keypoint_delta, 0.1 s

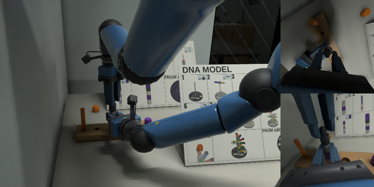R -85 398 817, -46 14 88, 89 0 46, 20. L -85 336 817, 0 100 0, 41 0 91, 31. Base. Camera 469, 1 36 93, 100 -2 0

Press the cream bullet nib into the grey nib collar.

R500500500509501505491501496 L500498500497499501502499499 B500500500
